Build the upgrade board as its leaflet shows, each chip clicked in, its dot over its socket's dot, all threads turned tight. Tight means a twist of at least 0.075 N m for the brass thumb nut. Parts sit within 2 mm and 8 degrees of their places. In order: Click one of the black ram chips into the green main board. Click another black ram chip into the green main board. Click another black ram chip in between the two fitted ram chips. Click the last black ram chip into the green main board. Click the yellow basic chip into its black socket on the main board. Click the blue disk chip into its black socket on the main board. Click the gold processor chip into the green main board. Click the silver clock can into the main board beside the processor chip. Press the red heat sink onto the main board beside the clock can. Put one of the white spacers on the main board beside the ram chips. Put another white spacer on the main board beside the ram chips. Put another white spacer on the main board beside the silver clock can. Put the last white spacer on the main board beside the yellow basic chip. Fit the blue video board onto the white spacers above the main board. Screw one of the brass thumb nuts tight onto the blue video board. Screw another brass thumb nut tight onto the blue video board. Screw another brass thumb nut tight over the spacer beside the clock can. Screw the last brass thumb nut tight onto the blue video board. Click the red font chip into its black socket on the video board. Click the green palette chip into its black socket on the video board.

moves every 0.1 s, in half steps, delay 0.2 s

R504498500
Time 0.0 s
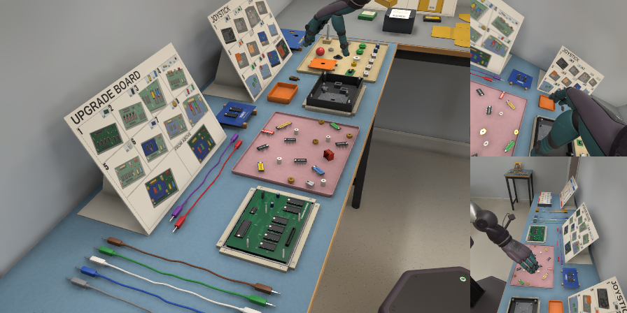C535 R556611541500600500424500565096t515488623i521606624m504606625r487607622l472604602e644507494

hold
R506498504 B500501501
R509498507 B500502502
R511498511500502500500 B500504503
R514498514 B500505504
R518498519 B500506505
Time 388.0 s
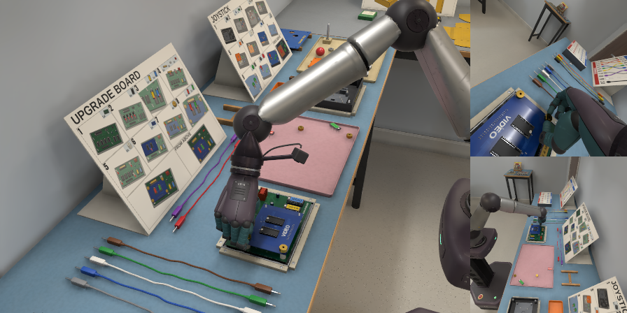C535 R500664417500600501486500401007t517529607i519558609m506544574r490541566l478539560e577574466

R504498504500560498500t501508497i501493496m501500497
R504498504500604500500t501505497i501494496r500500497l501500497
R506498504500630500500t501505497i501493496m500500497r500500497l501500497
R506498506500642500500m500500497
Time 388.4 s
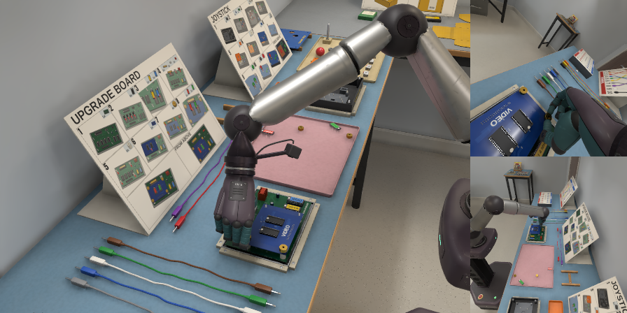C535 R500664417500600501463501407003t517532606i518558608m507544571r490541563l479539557e580572465

R506498504500632500500m500500497r500500497l500500498
R506498502500612502500m500500497r500500497l500500498
R506498502500596502500
R506498500500586502500t501504498m500500497r500501497l500501498e530470366
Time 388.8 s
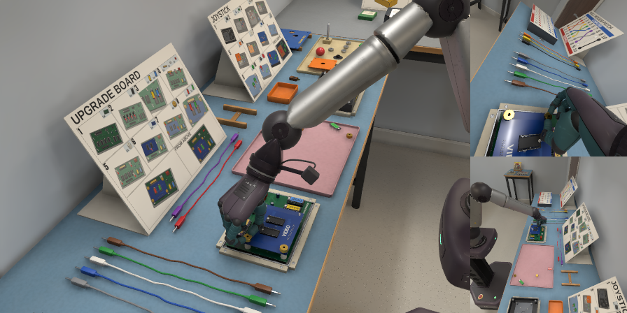C535 R500664418501600501412501453003t517533606i518558608m507544567r490540560l479540554e590559450

R504498500500580502500
R504496498500576502500i501493497m500500497r500501498l500501498e523492362
R504496498500572504500
R504496498500572502500e520510365
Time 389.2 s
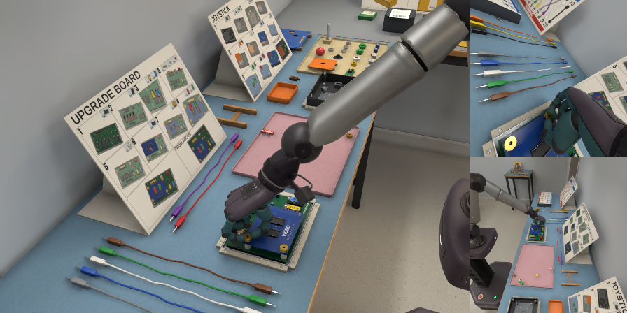C535 R501664418502600500400502495003t517534606i518558607m507544564r490541557l478541552e594555429

R504496498502580502500m500501499r500501499l500501499e517522359
R502496498502590502500
R502496498502602502500
R502494496502618504500e501570352
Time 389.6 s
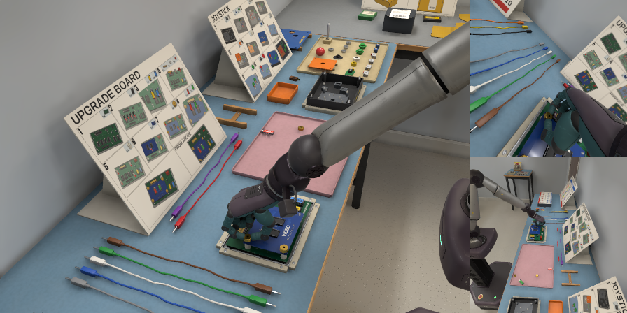C535 R501664418502600499405502532003t517534606i518558607m506545563r490542556l478542551e597557408

R502494496502632504500
R502494496504640504500
R500496496504640502500t501503498i501495498r500501500
R500496494502624500500t500501499i500499499r500501500
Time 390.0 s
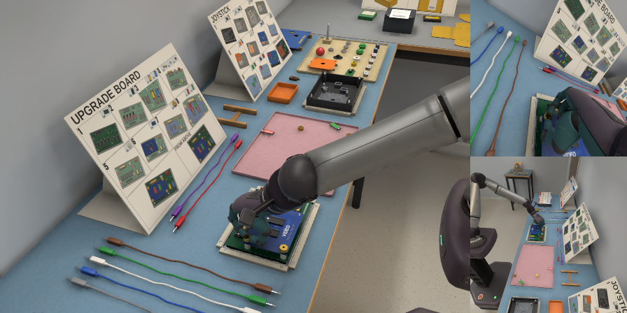C535 R502664418501600499446501584003t517533606i518558608m506545563r490542556l478542551e595569386

R500496496502594500500t500499500i500501500r500499500
R500496498500536500500t501496500i500503500r500499500
R500498502500478500500t501494501i500504499
R502498504500422500500
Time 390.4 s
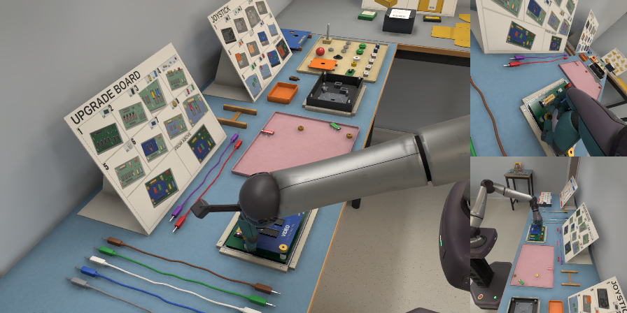C535 R501664417500600500499500600006t516532606i518560608m506545563r490542556l478542551e587580379

R502498504500386500500t500499500i499503500m500500502r500500501l500499501
R502498502500366500500m500499506r500498503
R502498500498362502500r500499506l501498505
R502500500498370502500i500501500m500500506l501499504
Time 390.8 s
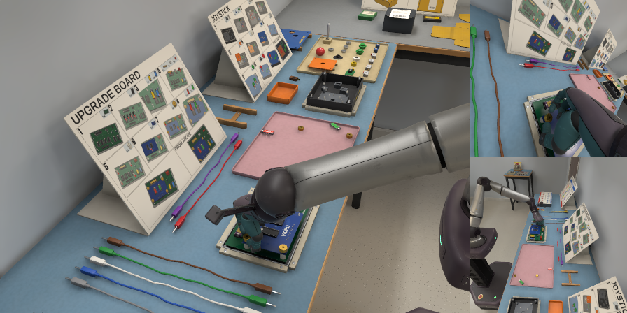C535 R501664418501600500442501581011t517529607i518564608m506544566r491541558l478541552e595570385

R502498500498380502500m500500506r500500503
R500496500500394502500r500500502l501499503e495446647
R498494500500408504500r500500502e491462641
R498494500498420504500l500499503e488476635
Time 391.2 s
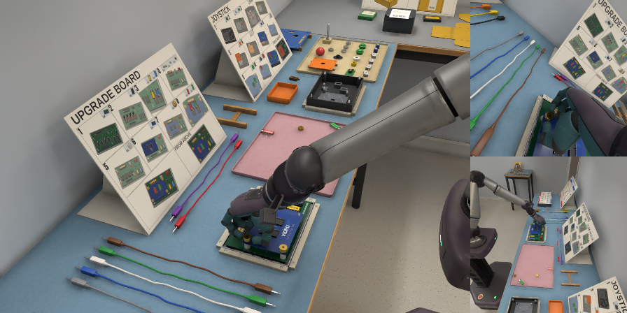C535 R501665418502600500404502528011t517529607i518565608m506544573r491540563l479539557e597558406

R500494500498428502500m500500501r500500502
R500494502498430502500r499500502e484496635
R500494502498428502500l500501501e480506637
R498494500498424502500r500500501e478516632
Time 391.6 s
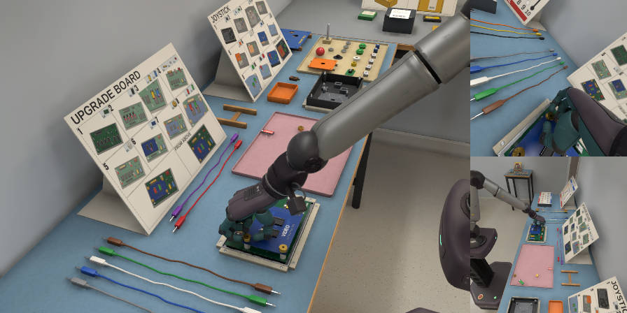C535 R501665418501600501401501487011t517529607i518565608m506544574r490540565l479539559e595555427

R498494500498420502500
R498494498496408500500t501505500i501495500e468540628
R498494498496390500500
R498494498496372500500i500495500
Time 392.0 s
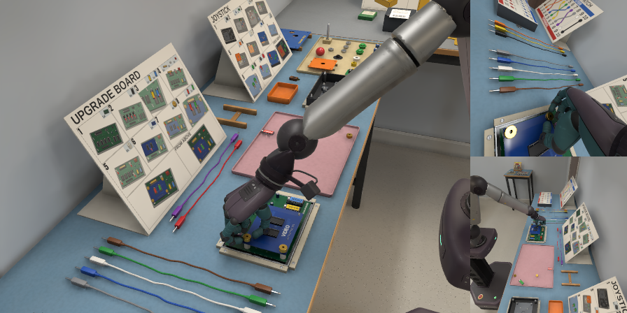C535 R501665418501600502413501451010t517530607i518564608m506544574r490540566l479539559e591558448

R500494500496360500500t499500500i500495500
R500496500496366500500t499497499i500495500
R500498502498386500500t499498499i501495500
R502500502498416500500t500502499i500499499
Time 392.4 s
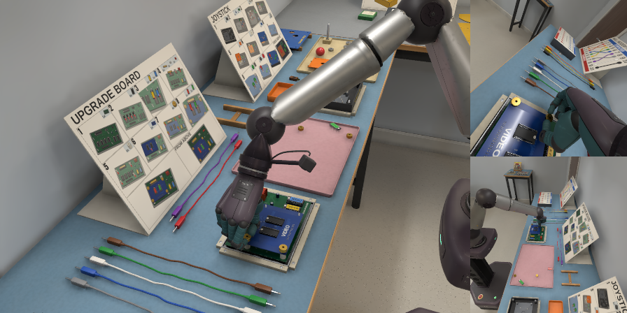C535 R500664417500600501476500403006t517530607i518558609m507544574r490540566l479539559e581571464

Rt501505498i501497497m500500498r500500498l500500499
R504500504500478498500t501507497i501495496m500500497r500500497l501500497
Rt500503499i501496498
Rm500500497r500500497
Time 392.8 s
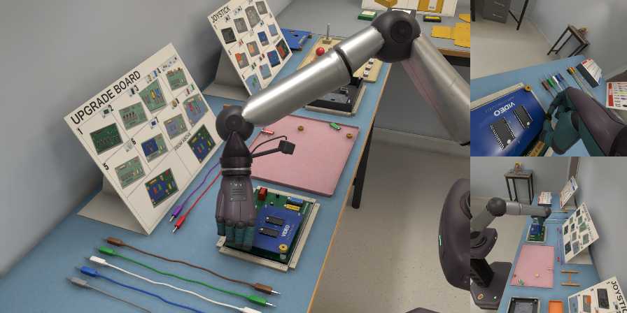C535 R500664417500600500504500400003t518533606i518558608m507544572r490540564l479539558e574578467

Rm500500497r500500497l500500498
R504498502500504500500t500503499i501494497m500500497l500500498
R504500502500526500500t500504498i501493496m500500497r500500497l500500498
R504500502500552500500m500500497r500500497l500501498
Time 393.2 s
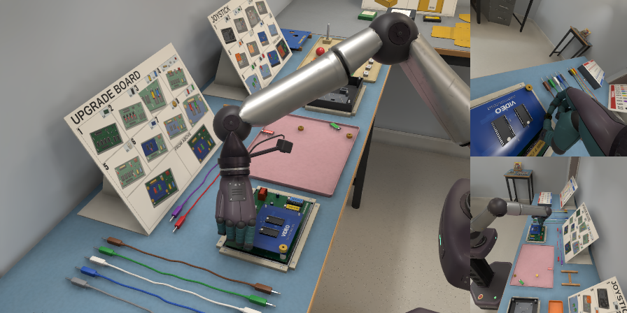C535 R500664417500600500504500400003t518533606i519559608m507544569r491540561l479540555e574579466

R502498504500588500500t500505497i501492496m500500497l500501498
R502500504500616500500m500500497r499501498l500501498
R504500504500634502500i501493496m500500497l500501498
R506500504500640502500
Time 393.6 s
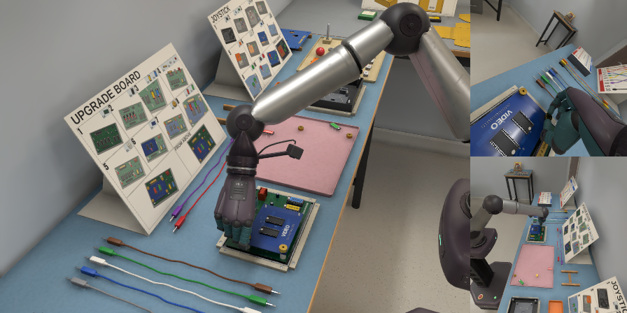C535 R500664417501600500457501410003t518533606i518558608m507544565r490541558l479541553e581571465

R506500504500626502500m500501498r500501499
R506500504500608502500
R506500504500592502500
R506500502500582502500t501504498r500501499l500501499e526474366
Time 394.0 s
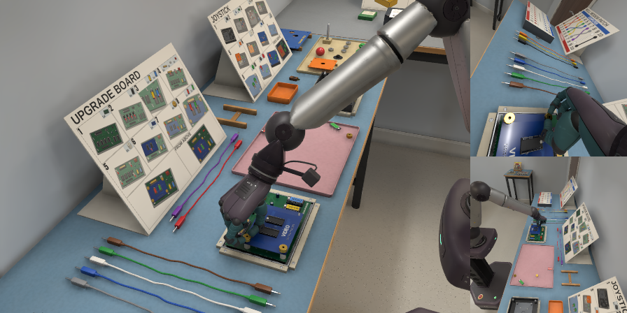C535 R500664418501600500413501451003t517533606i518559608m507545563r490542557l478541552e591558448

R506500502500576502500
R506500500500572500500e520496365
R504500500500570500500e518506365
R506500500502572500500e518516365
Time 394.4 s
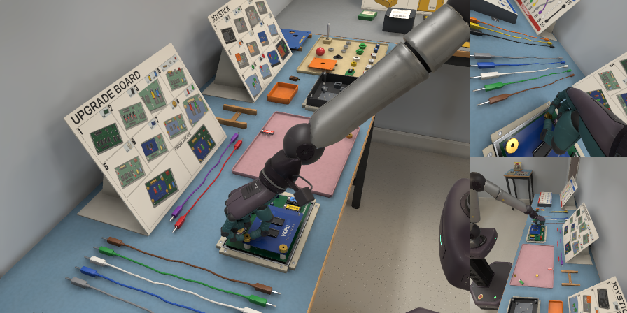C535 R501664418500600499400500493004t518533606i518559608m507545562r490542556l478542551e595555427

R506500500502582500500e517528357
R506498500502592500500
R504498500502606502500e507558347
R504498500504622502500
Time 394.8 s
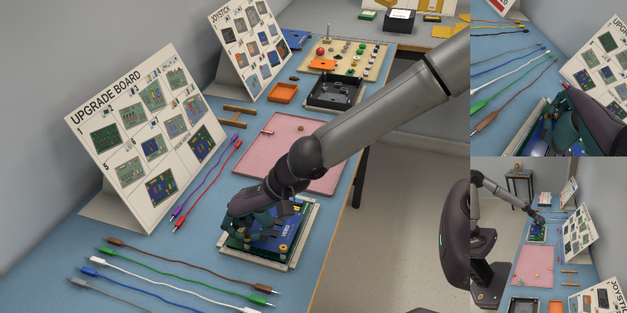C535 R501664418501600499407501536004t518533606i518559607m507545562r490542556l478542551e597558406

R504498498504634502500e476588371
R504496498504642502500
R504498496502636500500t500503498i501496498
R504498496502618500500t500501500i500500499
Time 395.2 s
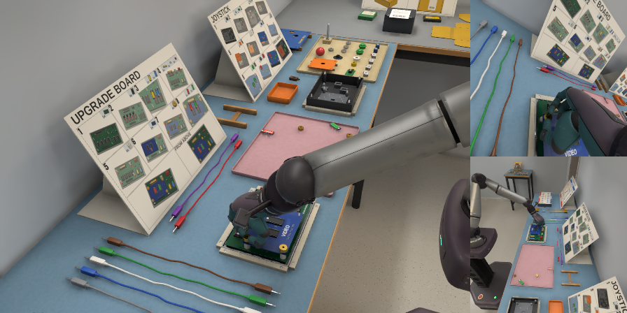C535 R501664418500600499451501587004t518533606i518559608m507545562r490542556l478542551e595570385

R502498498502576500500t501498500i500502500
R502498500502518500500t501495502i500504500
R502498502500458500500t501495500i500504500
R502498502500410500500
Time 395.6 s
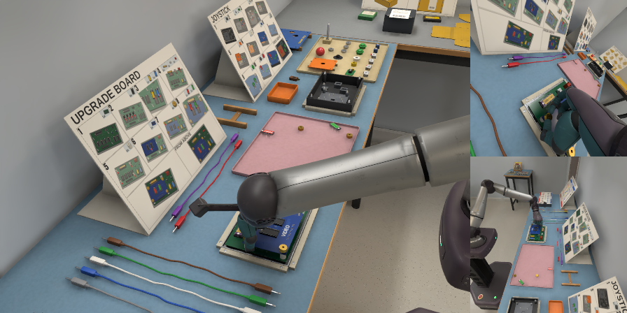C535 R501664417500600501496499600008t518530607i518562608m507545562r490542556l478542551e587580379

R502498502500378500500t499500499i499502500m500499504r500498502l500499501
R502500502500362500500m500498507r500498506l501497503
R502498502500362500500m500498508l501498506
R502498500500372500500i500501500m500500506l500499504
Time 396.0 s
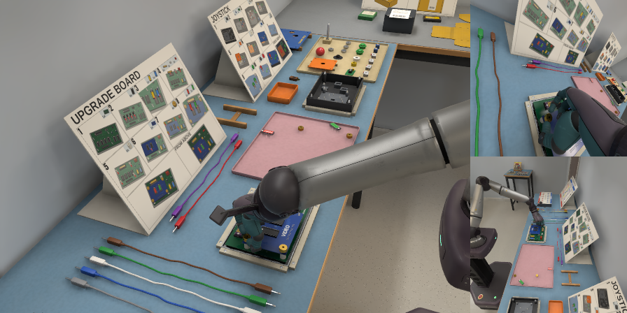C535 R501664418500600500445500583010t518529606i518564608m507544566r490541558l478541552e595569386

R500498498500384502500m500501505r500500502l500500502
R500496498498398502500r500500502l500500502e493452643
R500494500498412504500r500500502
R498494500498422504500r500500502e486478633
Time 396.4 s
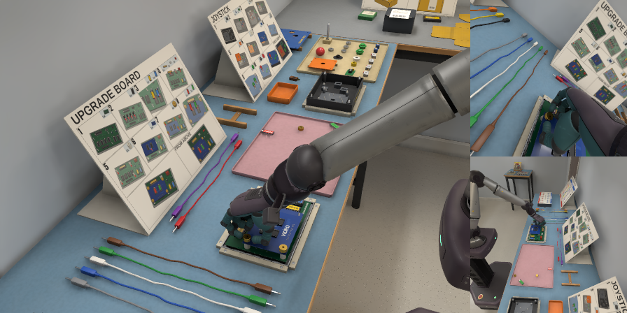C535 R501665418502600500405502531010t517529606i518565608m507544573r490540563l478540556e597557408

R498494502500428502500r500500502l500500502
R498494502500430502500m500500501r500500502e482500633
R500494502498426500500e480510635
R500494500498424500500
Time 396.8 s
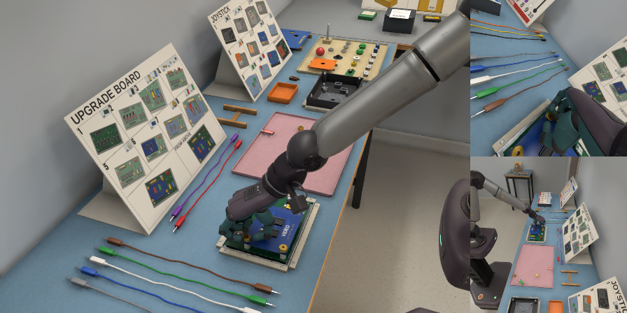C535 R501665418501600501401501484010t517529606i518565608m507544574r490540565l478540559e594555429

R498494498496420502500t500503500i500496500l501499501e476530626
R498494498496404502500t500505500i500495500
R498494498496384500500
R498494498496366500500i501495500
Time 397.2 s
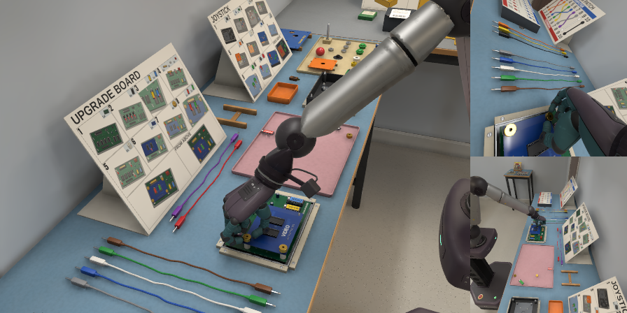C535 R501664417501600501415501447007t517531606i518562608m507544574r490540566l479539560e591559449

R498494500496360500500t500497500i501495500
R500496500496372500500i501495500
R502498502498394500500t500501499i500499499
R504500504500448500500t500506498i500498498m500500499r500500499l500500499
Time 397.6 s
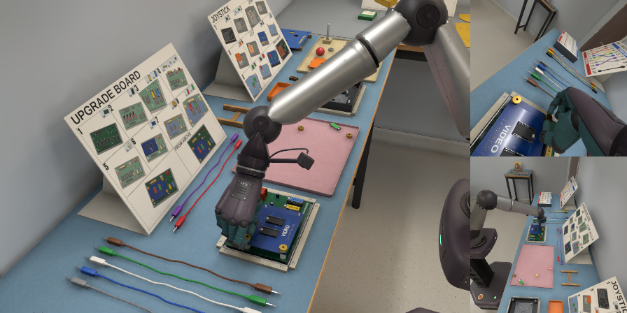C535 R500664417500600500472500404006t518530607i519558609m507544574r490540566l479539560e580572465

R504500504500506500500t501508497i501495496m500500497r500500497l500500497
R504500504500564500500i501493496l501500497
R504500504500606498500t500505498m500500497r500500497
R504500504500630498500t500506498i501492496m500500497r500500497l501501497
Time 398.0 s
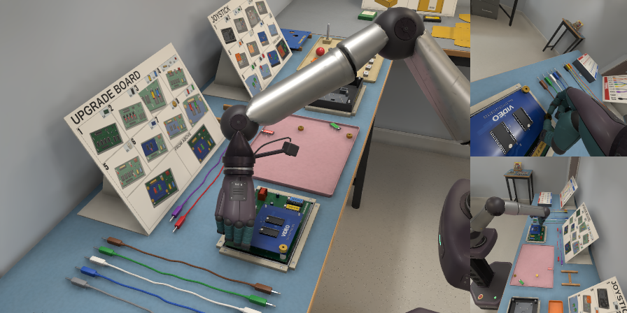C535 R500664417500600500477500403004t518533606i518559608m507544572r490540563l479539557e578575467

R506500504500640500500m500500497
R506500504500630502500m500500497r500500497
R506500504500612502500t501506497m500500497r500500497l500500498
R506500504500596502500
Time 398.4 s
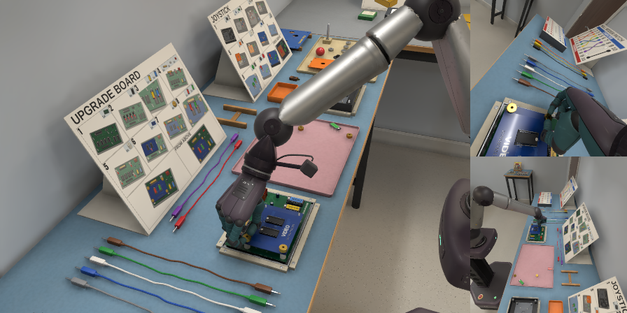C535 R500664417501600501423501436003t517533606i518559608m507544569r490540561l479540555e589561454

R506502504500584502500m500500497r500501497l500500498
R506500502500578502500e522482366
R506500502500574502500m500500497l500501498
R506500502500572500500e518502367
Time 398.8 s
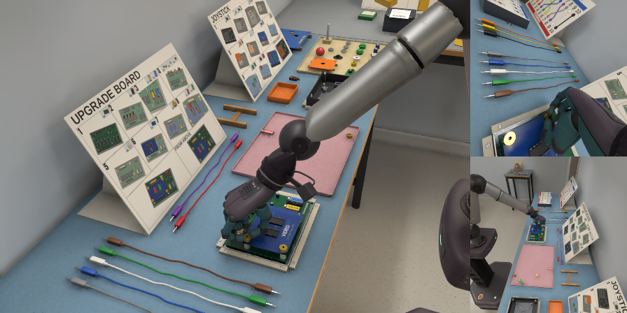C535 R500664418501600500402501481003t517533606i518559608m507544565r491541558l479540552e594555433

R506500500500572500500m500501498r499501499e518512365
R506500500500582500500e515524361
R506500500502592502500r499501499l500501500
R506500500502604502500
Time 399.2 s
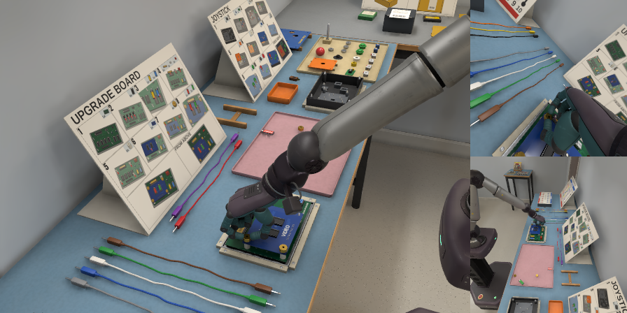C535 R501664418501600499402501521004t517533606i518559608m507545563r490542556l479541551e596556413

R506498500504618502500e499572354
R506498498502632502500
R504498498502642502500
R504498496502640502500t500504498i501495498r500501500
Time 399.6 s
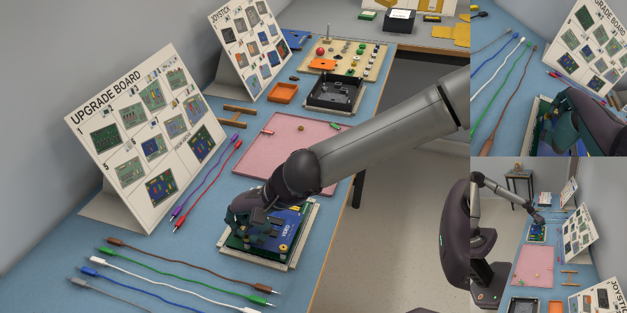C535 R501664418501600499432501573004t518533606i518559608m507545563r490542556l478542551e597565390

R504498496502622500500t500501499i500499499r500501500
R502500496502588500500t500498500i500502500r500499500
R502500498502530500500t501496501i500504499r500499500
R502498502500472500500t500495500i499504499
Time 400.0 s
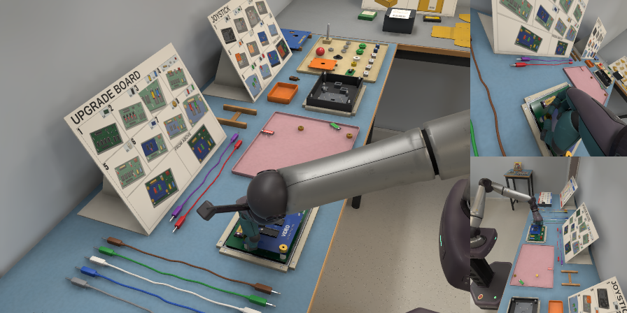C535 R501664417500600500494500600005t517533606i518560608m507545563r490542556l478542551e588579379

R502498504500418500500
R502496504498382500500t500499499i500503500m500499504r500500503l500499501
R502498502500364500500m500499506r500499504l501498505
R502498502500360502500t500501500i500501500m499500507l500499504
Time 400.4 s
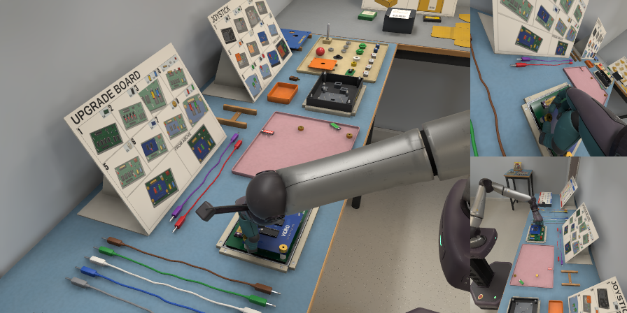C535 R501664418501600500466500594011t517528606i518564607m507545563r490541557l478541551e593574382

R502500500500370502500m499500506r500499506l500499503
R500498500498382502500m500500505l500500502
R500496498500396502500m500499504r500500504e493448645
R498494500498410504500m500500502r500500502l501500502e489462639
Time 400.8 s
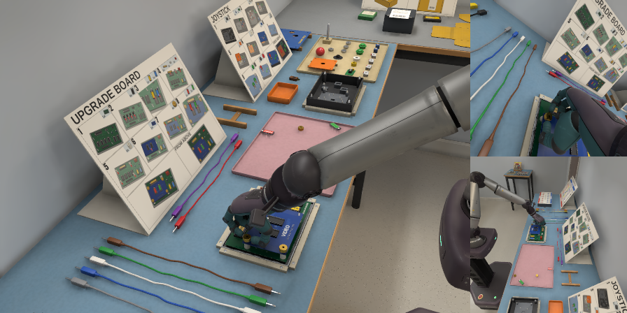C535 R501665418502600500412502547011t518529606i518565608m506544571r490540563l478540556e597560401

R500494500498420504500m500500502r500500502
R500494502498428502500m500500501l500500502e484488633
R498494502500430502500
R498494500500426502500l500500501e482508633
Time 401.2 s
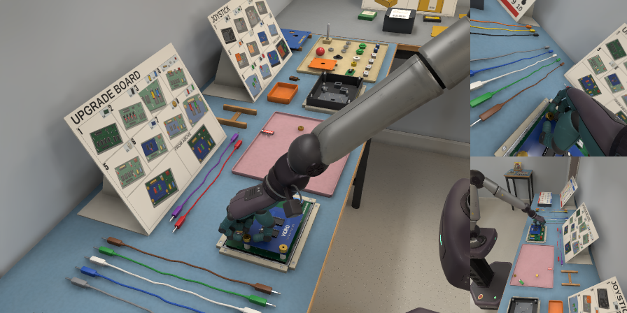C535 R501665418501600500400501496010t518529606i518565608m506543574r490540566l478540558e595555423

R498494500498424502500e480518629
R498494500496420500500t500501500i500499500l501499501
R500494498496408500500t500505500i500495500
R500494498496388500500
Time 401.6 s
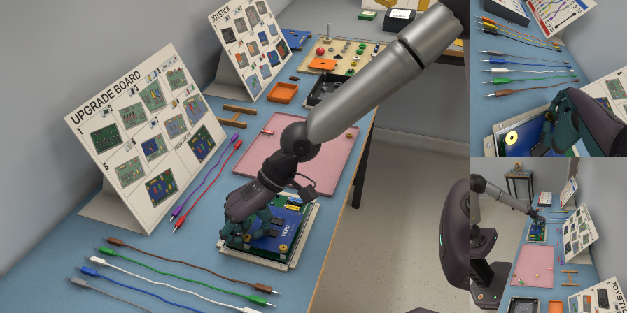C535 R501665418501600501408501461010t518529606i518565608m506543574r490540566l478539559e592557443

R500494500496370500500i501495500e439578622
R498494500496360500500t500497500i501495500
R498496502496368500500i501495500
R500498500498388500500i500495500
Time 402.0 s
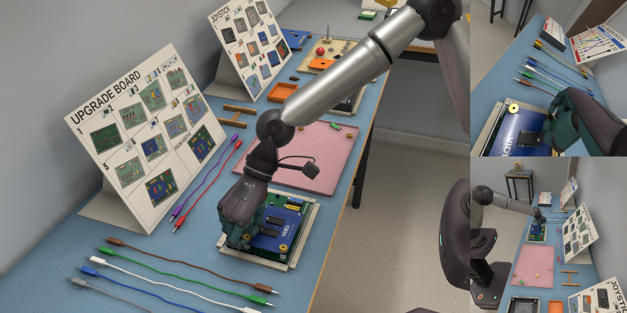C535 R500664417500600501452501412005t518532607i518560608m506543574r490540566l479539560e584567462

R502500502498420500500t500502499i500499499
R504500504t500505498i500497497m500500498r500500498l500501498
Rt500508498i501494496m500500497r500500497l501500497
hold
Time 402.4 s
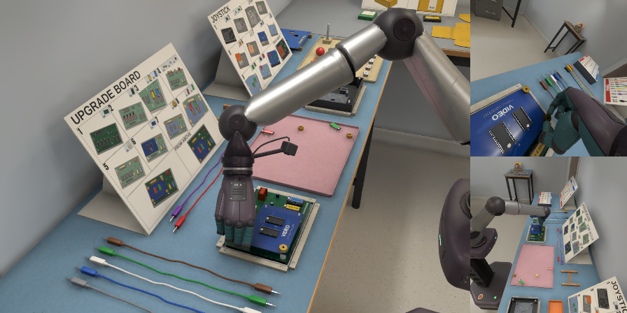C535 R500664417500600500502500400005t518531606i518558608m506543574r490540566l479539559e574578467

Ri502492496m500500497r500500497l501500497
Rm500500497r500500497
R504500502500506500500t501505498i502491496m500500497l500500498
R504500502500526500500m500500497r500500497l500500498
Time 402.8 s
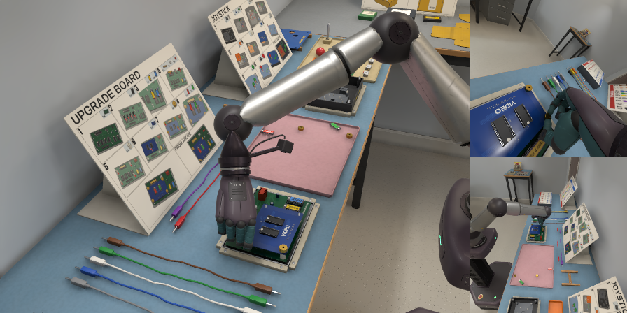C535 R500664417500600500504500400003t517533606i519559608m506543569r490540562l479539555e574578467

R504500502500556500500i501492496m500500497l500500498
R504502504500592500500
R504502504500620498500m500500497r500501497l500501498
R506502504500636500500
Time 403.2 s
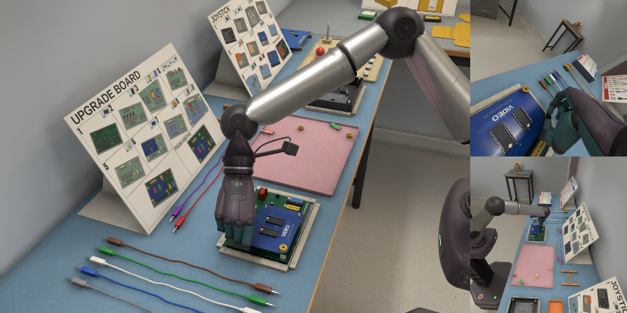C535 R500664417500600500473500404003t518533606i519559608m506543566r490540559l479539553e578574466

R506502504500640500500
R506502504500624500500m500501498r500501499l500501499
R506502504500606502500
R506502502500592502500
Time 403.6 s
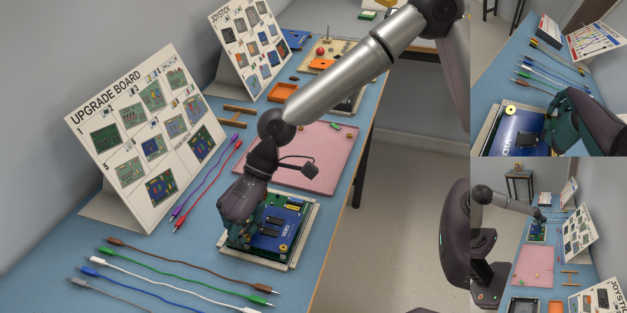C535 R500664418501600501420501440003t517533606i519559608m506544564r490541557l478541552e589560453

R506502502500584502500r499501499l500501499e528474366
R506502500500578502500
R506502500500574502500e520496367
R506502500500572502500r500502499
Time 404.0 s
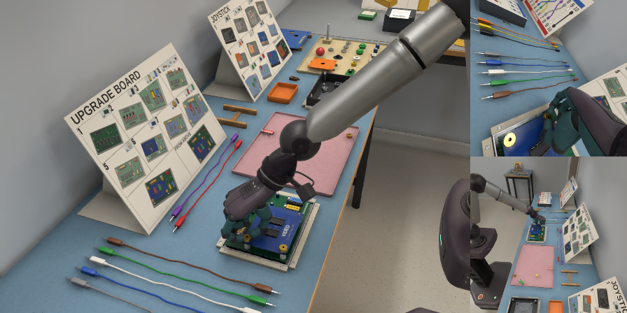C535 R500664418501600500401501484004t518533606i519559608m506545563r490542556l478542551e594555432

R506502500500574502500e518516365
R506502500500584502500e517530355
R506502500500594502500
R506500498502608502500e507560349
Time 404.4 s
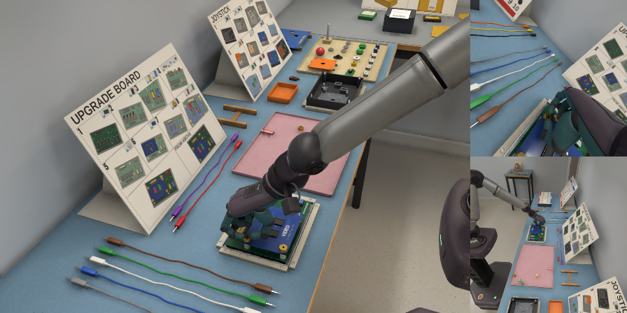C535 R501664418501600499405501530004t518533606i519559608m506545563r490543555l478542550e597556411

R504500498502624502500
R504500498502636502500
R504500496502644502500
R504500496502636502500t500502499i500496498
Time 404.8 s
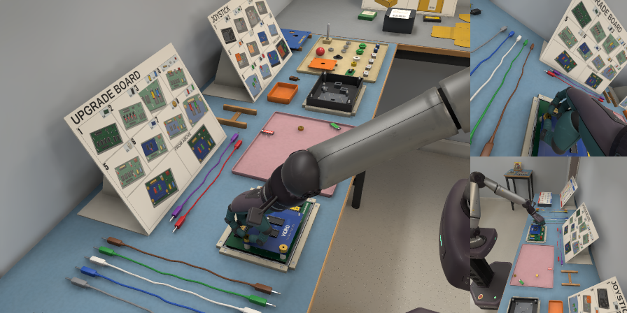C535 R501664418501600499444501583004t518533606i519559608m506545563r490543555l478542550e596567389

R502500496502616502500t500500499i500500499
Rt500498500i500502500
R502500500500514500500t500495501i500504500
R502498502500454500500t501495502i500504500
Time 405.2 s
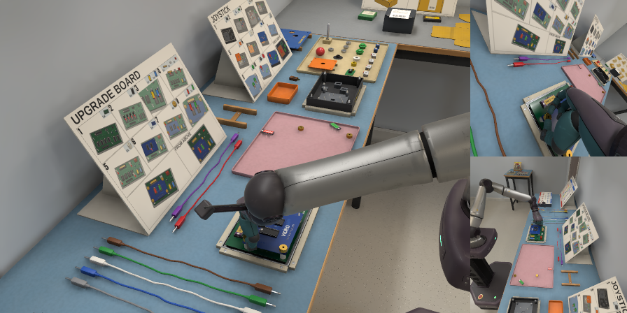C535 R502664417500600500497500600005t517533606i519560608m506545563r490543555l478542550e588580379

R502498504500406500500t500497500
R502498504500376500500i499503500m500499505r500499502l500499501
R500500502500362500500t500501499m500498507r500498506l501498505
R500500502500364502500i499501500m500498507r500498504l500498504
